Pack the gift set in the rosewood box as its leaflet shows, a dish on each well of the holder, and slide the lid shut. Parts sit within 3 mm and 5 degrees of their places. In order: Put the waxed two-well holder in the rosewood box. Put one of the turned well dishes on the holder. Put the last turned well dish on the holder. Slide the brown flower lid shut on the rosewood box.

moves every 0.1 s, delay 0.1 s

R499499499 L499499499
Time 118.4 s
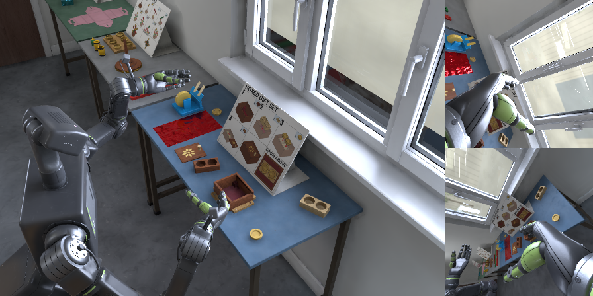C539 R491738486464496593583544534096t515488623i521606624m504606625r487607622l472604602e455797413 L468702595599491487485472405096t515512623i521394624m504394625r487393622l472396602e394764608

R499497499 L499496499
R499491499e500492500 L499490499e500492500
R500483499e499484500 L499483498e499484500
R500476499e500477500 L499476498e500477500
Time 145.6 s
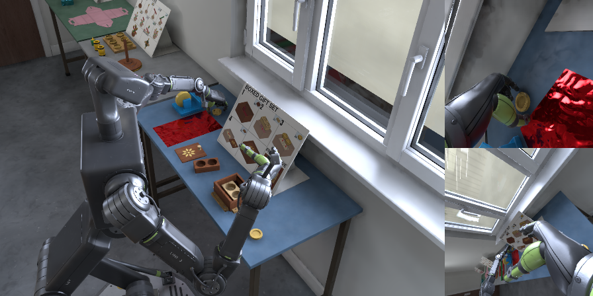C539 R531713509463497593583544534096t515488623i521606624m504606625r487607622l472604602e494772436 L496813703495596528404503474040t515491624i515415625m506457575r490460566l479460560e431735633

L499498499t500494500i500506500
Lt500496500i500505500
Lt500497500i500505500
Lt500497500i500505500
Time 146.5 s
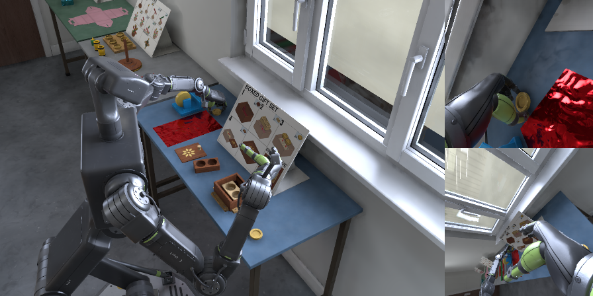C539 R531713509463497593583544534096t515488623i521606624m504606625r487607622l472604602e494772436 L496813704495596528404503474026t515483624i515426625m506457573r490460565l478460558e431735633

L499487496m500500497r500500497
L498478493t500486498i501513498m500500497r500500497l501499498
L494477481500501500500t501487498m500500497l501499498
L492480467500503500500m500500497r500500497l501499498
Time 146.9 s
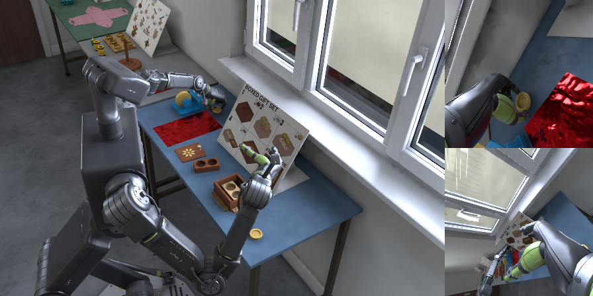C539 R531713509463497593583544534096t515488623i521606624m504606625r487607622l472604602e494772436 L495806700495596528403503474025t514482624i515426625m506457569r490460561l479460555e424727636

L491484457500504500500m500500497r500499497l500500498
L492487451499504500500
L493489447499503500500m500500497r500499497l500500498
L494490446499503500500
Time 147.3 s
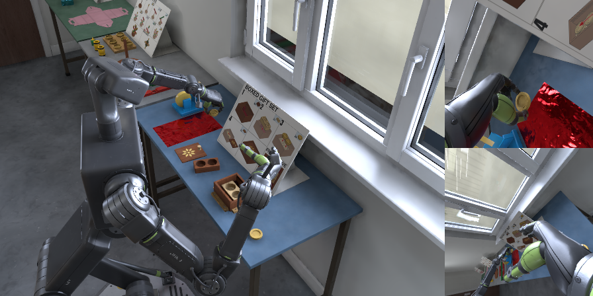C539 R531713508463496593583544534096t515488623i521606624m504606625r487607622l472604602e494772436 L491801681497596529402503479025t515482624i515427625m506457566r490459558l478459553e408719637

L496490445499504500500
L497491444499504500500m500499498r500499499l500499498
L499492445500504500500
L500493445500504500500
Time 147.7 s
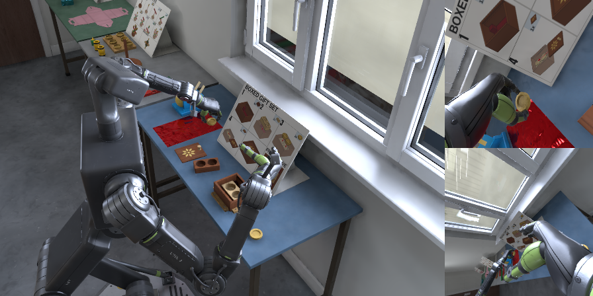C539 R531713509463497593583544534096t515488623i521606624m504606625r487607622l472604602e494772436 L490797658499596529401503485025t515482624i515427625m506456564r490458557l478459551e399717635

L502494445499504501500m500499499r500499499
L503493445499503501500
L505494446500503500500
L506494446500504500500
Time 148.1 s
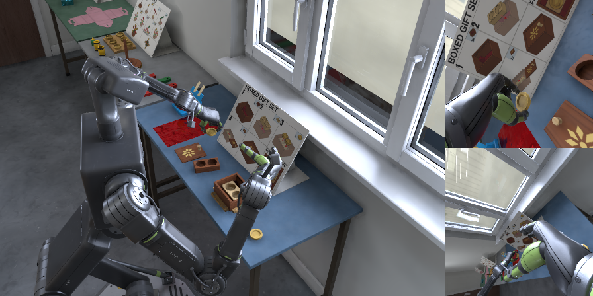C539 R531713509463497593583544534096t515488623i521606624m504606625r487607622l472604602e494772436 L491795635500596529401503490026t515482624i515427625m506455563r490457556l478458551e399717635

L507495446499504501500
L508494446499504501500
L510494446500504500500e533505504
L512495446500504500500e541504503
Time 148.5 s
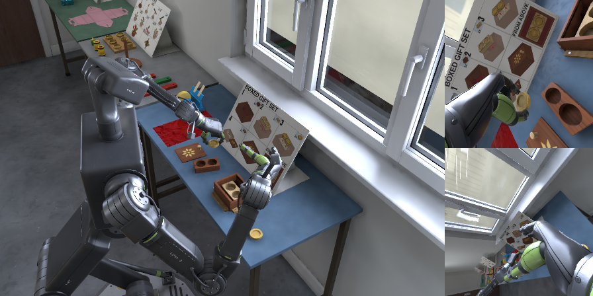C539 R531713509463497593583544534096t515488623i521606624m504606625r487607622l472604602e494771436 L494793612501596528400503495026t515482624i515427625m506455563r490457556l478458551e409719637

L514495447500504500500
L514496447500504501500
L515496448500504500500
L517497448500503500500t501489499i502511498
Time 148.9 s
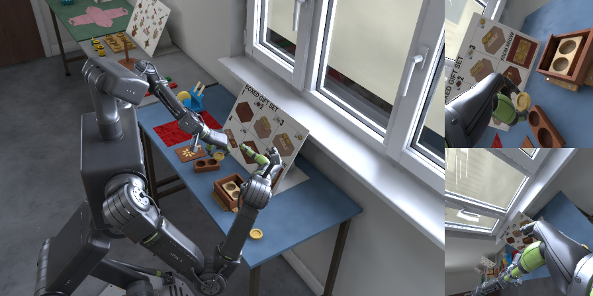C539 R531713509463497593583544534096t515488623i521606624m504606625r487607622l472604602e494772436 L501791590503596528400503501026t515482624i515427625m506455563r490457556l478458551e430722635

L519498449500503500500t500493500i501507499e559509483
L520500450500504500500t500495499i501506499m500500501r500500501l501500501e557509478
L518503459500503500500m500501502r500500502l501501502e547507478
L513506471500502500500t501494499e532508482
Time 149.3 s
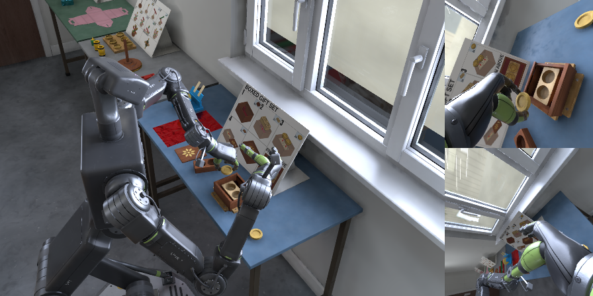C539 R531713508463496593583544534096t515488623i521606624m504606625r487607622l472604602e494772436 L509792569504596528400503506027t514483624i515427625m506455564r490457557l478459551e454726626

L508506484500502500500t501492499m500501502
L503503492t501491499i501507499m500500501
L501500497t501490499i501509499m500499499r500500499l500499500
Lt501489499i501510498l500499499
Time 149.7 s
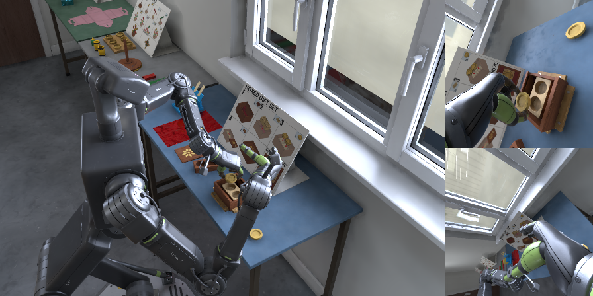C539 R531713508463496593583544534096t515488623i521606624m504606625r487607622l472604602e494772436 L511794565504596528400502508026t515482624i515426625m506456565r490457558l479459552e458728623

Lt501488499i501512498
Lt501487498i501513497m500500499r499499499
Lt501490499i501509499l500500499
Lt501494499i501505499
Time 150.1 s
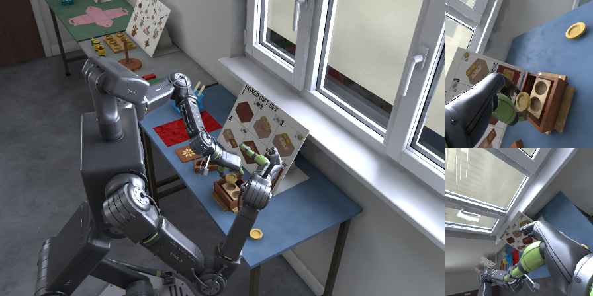C539 R531713508463496593583544534096t515488623i521606624m504606625r487607622l472604602e494772436 L511794565505596528400502508026t515482625i515427625m506455563r490457557l478458551e458728623

Lt500494499m500500501r500501501l500500501
L498500501m500501502l501501502
Lt500493499i500507499
Lt501492499i501508499m500500501
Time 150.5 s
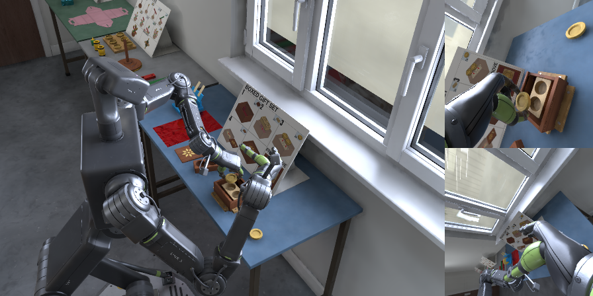C539 R531713508463496593583544534096t515488623i521606624m504606625r487607622l472604602e494772436 L511794565505596528400503508026t515482624i515426625m506456565r490458558l478459552e458728624

Lt501490499i501510499m500499499r500500499l500499499
Lt501489498i502511498
L499500499t501487498i501513498m500500498r500499498
L498507500t501489498i501511498l500500499
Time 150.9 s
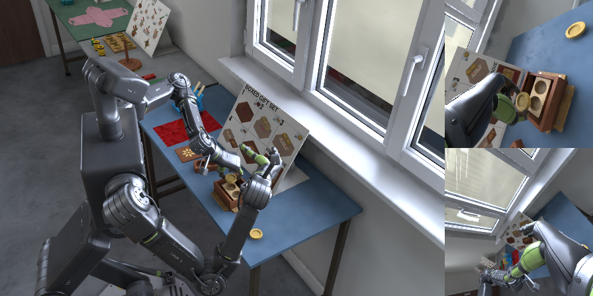C539 R531713508463496593583544534096t515488623i521606624m504606625r487607622l472604602e494772436 L511794565505596528400503508026t515482624i516427625m506455564r490458557l478458552e458728623

L498516501t501490498i501510498
L499520501t500494499i500506499
L499519500m500500501r500501501l501500501
L499515500m500500502
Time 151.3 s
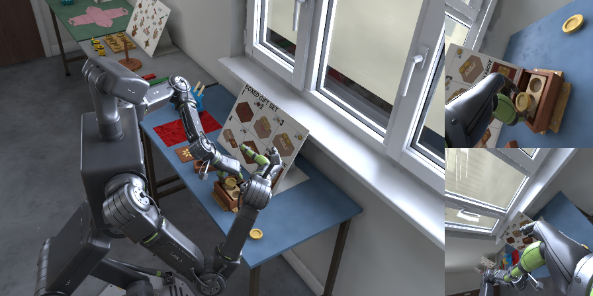C539 R531713508463496593583544534096t515488623i521606624m504606625r487607622l472604602e494772436 L511802566504596528400502508026t515482624i515427625m506455563r490457556l478458551e458733623

L499510500t500492499i501508499
L499504500t501490499i502509499m501500500
Lt501489499i502510498m500500499r500499499
Lt502487499i502512498l500500499
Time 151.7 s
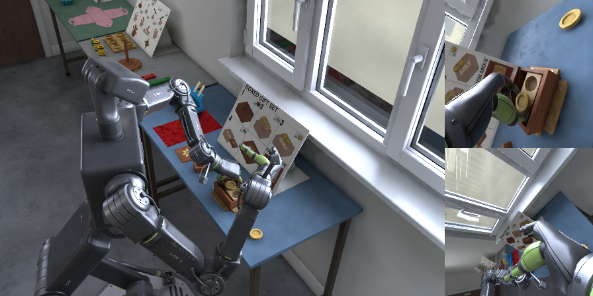C539 R531713508463496593583544534096t515488623i521606624m504606625r487607622l472604602e494772436 L511805565505596528400503508026t514482624i515427625m507455564r490458557l478459552e457734622

Lt502487498i501513497m500500499
L499499500
hold
hold
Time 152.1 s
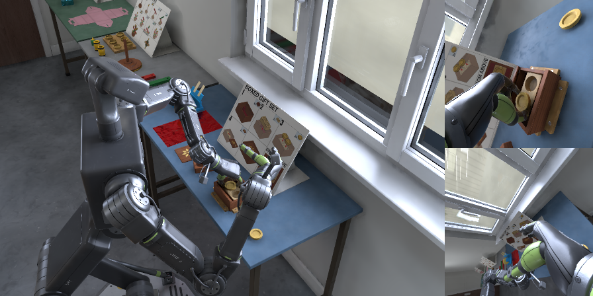C539 R531713508463496593583544534096t515488623i521606624m504606625r487607622l472604602e494772436 L511805565504596528400502508026t514482624i515427625m507455563r490457556l478459551e457734622

hold
Lt501488498i501510498
Lt501495499i501504499
Lt500501500i500499500
Lt500503500i500498500
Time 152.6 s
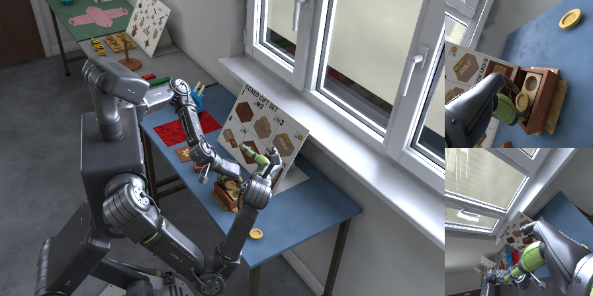C539 R531713508463496593583544534096t515488623i521606624m504606625r487607622l472604602e494772436 L511805565505596528400502508027t514483624i515426625m507455563r490457556l478459551e457734622

Lt500505500i500496500
Lt500505500i500494500m500501504r500501502l500500502
Lt500503500m500500506r500503504l500501503
Lt501500500m500500506r500502506l501502506
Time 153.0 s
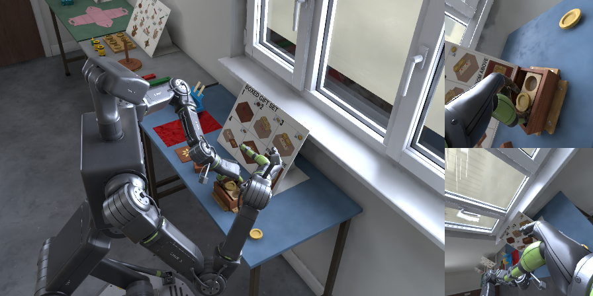C539 R531713508463496593583544534096t515488623i521606624m504606625r487607622l472604602e494772436 L511805565505596528400502508034t514488624i515420625m507456567r490458558l478459552e457734622

Lm500500506r500501503
L500491500m500501505r500500502l500500503
L500481500r500500502l500500502
L502474495497498500500l500500502
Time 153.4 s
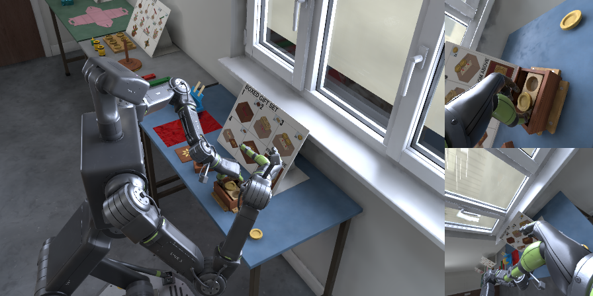C539 R531713508463496593583544534096t515488623i521606624m504606625r487607622l472604602e494772436 L511801566505596528400503508034t515487624i515419625m507457573r490459562l478460557e457733623

L505473487492497499500m500500501r500500502l501501502
L511479475488495499500r500500502
L516488464486494499500r500500502e521503485
L518496457485493498500l500500501e525509480
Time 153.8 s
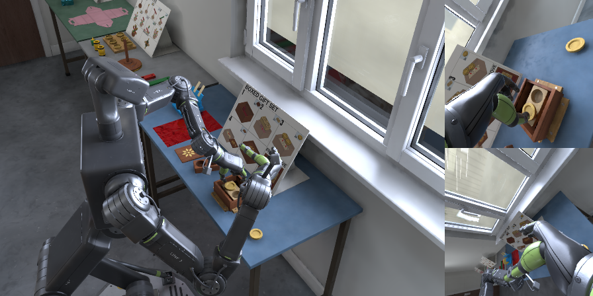C539 R531713508463497593583544534096t515488623i521606624m504606625r487607622l472604602e494772436 L515793555504599513400504500034t515487624i515419625m507457574r490460565l479461559e462731620

L519500457484493498500r500500501e522514478
L518503457484493498500e519518478
L517504458484493498500e517520476
L517506458484493498500e515521475
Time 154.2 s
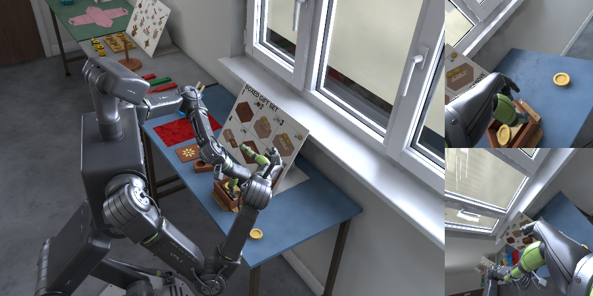C539 R531713508463496593583544534096t515488623i521606624m504606625r487607622l472604602e494772436 L523794536506599490401505489034t515487624i515419625m507457574r490460566l479461560e470738610

L518507458484493497500e513522474
L517509459484493497500e510523474
L516512461485493498500
L512514470487494498500
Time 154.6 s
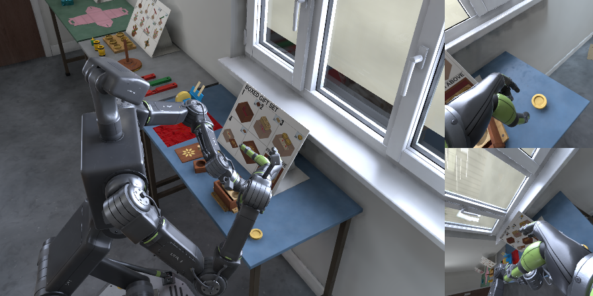C539 R531713508463496593583544534096t515488623i521606624m504606625r487607622l472604602e494772436 L531799517510594469403503477034t515487624i515419625m507457574r490460566l479461560e475748599

L507515481490496498500
L503510492
L500503498498499499500
L499500500
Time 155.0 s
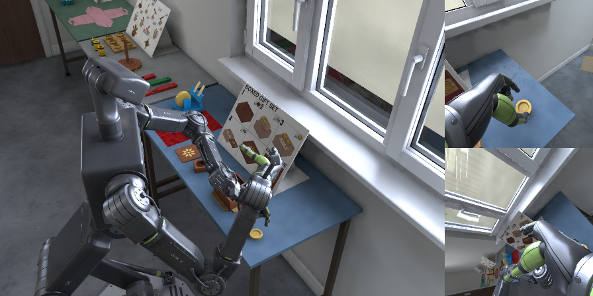C539 R531713508463496593583544534096t515488623i521606624m504606625r487607622l472604602e494772436 L533803511513591460404502473034t515487624i515419625m507457574r490460566l479461560e474754595

hold
Lt500504500i500497500
L499507501t500505500i500496500
L498517501t500504500
